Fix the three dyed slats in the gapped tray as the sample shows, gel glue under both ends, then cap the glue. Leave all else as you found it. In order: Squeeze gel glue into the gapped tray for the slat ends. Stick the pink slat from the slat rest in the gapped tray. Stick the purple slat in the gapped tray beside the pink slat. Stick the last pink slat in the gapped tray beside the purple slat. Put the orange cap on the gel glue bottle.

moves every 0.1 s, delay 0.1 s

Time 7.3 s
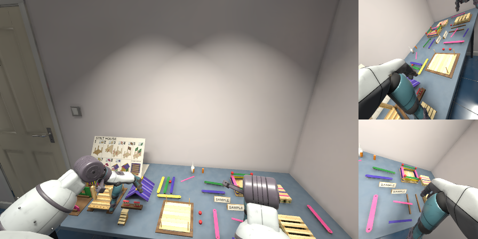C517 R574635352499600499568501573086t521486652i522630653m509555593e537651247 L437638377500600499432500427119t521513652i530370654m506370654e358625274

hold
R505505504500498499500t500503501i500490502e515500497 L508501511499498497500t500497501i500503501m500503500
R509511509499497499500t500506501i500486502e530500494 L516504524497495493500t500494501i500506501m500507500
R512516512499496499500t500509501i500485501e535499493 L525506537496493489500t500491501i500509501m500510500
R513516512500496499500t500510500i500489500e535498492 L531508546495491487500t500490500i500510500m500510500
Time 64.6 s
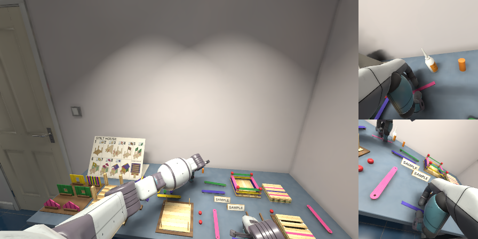C517 R576679354500600500536500593005t524540633i526577634m509554593e586649220 L515679454500600500557500418005t524460633i527423635m508446593e444615354

Lt500496500i500504501
Rt500503500i500496501 Lt500497500i501504501
Rt500502500i500496501 Lt500497500i501505500
Rt500503500i500496501 Lt500497500i501505500
Rt500503500i500496501 Lt500496500i500505500
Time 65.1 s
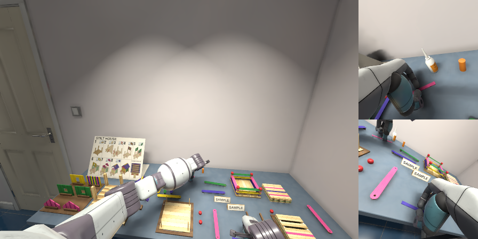C517 R576679355500600500536500593000t524545633i527570635m509554593e586649220 L515679454500600500557500418000t524455633i528430635m508446593e444615354

Rt500500499i500499500 Lt500500499i499500500
Rt500501499i500499499m500500497 Lt500499498i500501499m500500497
Rt500503498i500498499m500500496 Lm500501496
R500500499 L500499500t500497499i500502500
R500497499m500500496 L500496500m500500496
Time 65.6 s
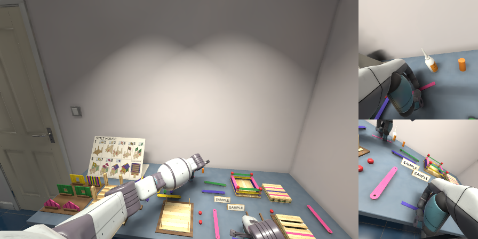C517 R576679354500600500536500593000t524545633i527570635m509554589e586649219 L515679454500600500557500418000t524456633i527431635m509446590e444615354

R501492500 L500491500
R501487500 L500487500m500500497e495493504
R500481500 L500481500e494491505
R499475500 L500475500e495491504
R500473500 L500473500
